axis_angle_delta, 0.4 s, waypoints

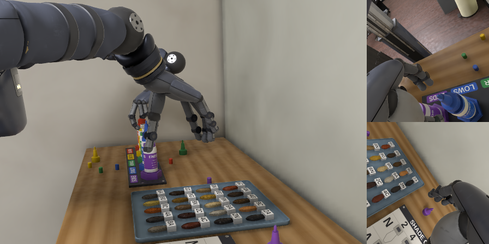R 406 -315 237, 0 0 -100, 96 30 0, 96, tips 15 -12 123, 21 106 124, 4 106 125, -13 107 122, -28 104 102. L 480 245 167, 0 0 -100, 99 10 0, 50, tips 16 -14 125, 24 -79 126, 6 -79 126, -10 -41 62, -22 -40 56. Base. Camera 202 -969 395, 31 93 -18, 94 -32 -5

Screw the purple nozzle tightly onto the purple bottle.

right position: 0.0 0.0 0.0
left position: -1.0 -4.4 -0.2; rotation: -0.01 0.00 1.00 11.2; gripper: 5.0; thumb: -0.1 0.0 0.0; index: 0.0 0.0 0.0; middle: 0.0 0.0 0.0; ring: 0.0 0.0 0.3; little: 0.1 0.1 0.4
base: 0.0 0.0 0.0
